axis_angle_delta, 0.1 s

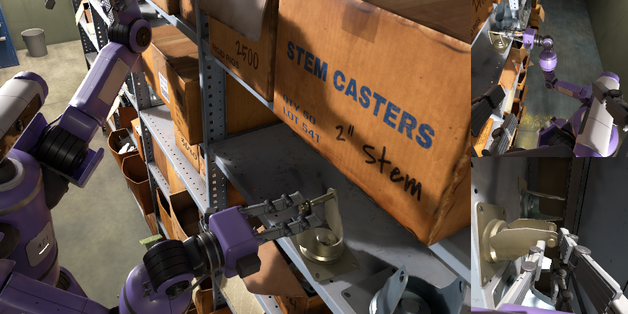R 671 35 108, 72 69 2, 8 -12 99, 16. L 195 191 379, 51 -60 -61, -52 -79 34, 128. Camera 723 -506 643, -24 76 -60, 95 30 0

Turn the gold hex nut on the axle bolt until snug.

right position: -0.2 0.2 -0.6; rotation: 0.68 0.73 -0.06 26.5; gripper: 1.3
left position: 0.0 0.0 0.0
